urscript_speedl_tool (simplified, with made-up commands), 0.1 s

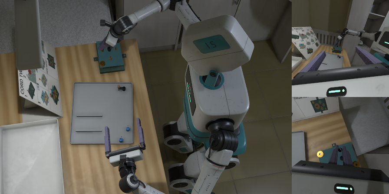R -143 1730 1276, -45 88 13, 27 -1 96, 17. L -19 1555 741, -12 10 99, 93 -33 15, 128. Base. Camera 1814, 4 87 49, 100 -5 0

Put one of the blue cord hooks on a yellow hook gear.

right: speedl(in_tool([-0.017, -0.002, 0.034, 0.00, 0.00, 0.00]), a=5)
right: rq_move(254)
left: speedl(in_tool([0.000, 0.000, 0.000, 0.00, 0.00, 0.00]), a=5)
left: rq_move(0)
set_base([0.000, 0.000, 0.00])
